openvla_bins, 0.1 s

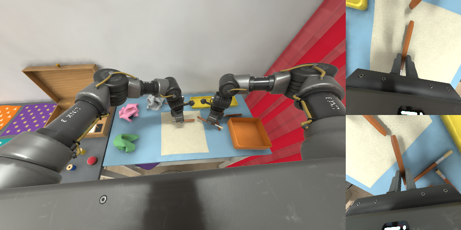R 232 43 721, 0 55 84, 49 -73 48, 13. L 56 32 749, 22 52 82, 6 84 -54, 13. Base. Head -5 57. Camera 688, 0 -54 -84

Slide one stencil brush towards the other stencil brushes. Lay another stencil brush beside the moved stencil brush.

127 128 128 128 121 117 22 128 131 130 128 128 128 21 128 128 128 128 128
